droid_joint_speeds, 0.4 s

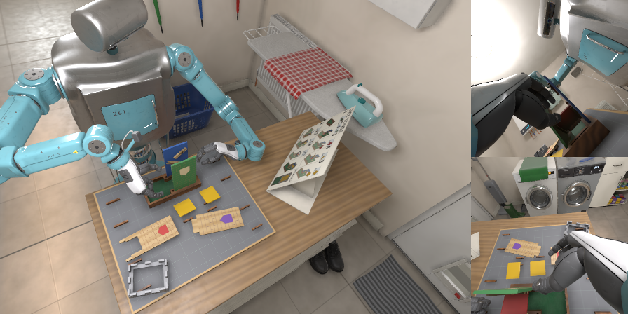R joints 97 36 -78 113 73 -73 118, 495 -22 1073, -10 69 -71, 86 -30 -42, 42, tips 15 8 125, 15 86 126, 6 43 74. L joints 31 34 -15 82 135 -93 -87, 414 170 977, -12 -86 -50, 18 48 -86, 23, tips 15 -28 124, 21 -66 125, 4 -67 126. Torso joints 294. Base. Camera 954 -114 1814, -47 39 -79, 51 85 12

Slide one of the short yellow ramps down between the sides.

[0.00, 0.00, 0.00, 0.00, 0.00, 0.00, 0.00, 0.56, 0.000, 0.000, 0.000, 0.000, 0.000, 0.000, 0.000, 0.000, 0.000, 0.57, 0.00, -0.28, -0.31, -0.28, -0.50, -0.03, 0.76, 0.000, 0.000, 0.000, 0.000, 0.000, 0.000, 0.000, 0.000, 0.000, 0.000, 0.000, 0.000, 0.000]
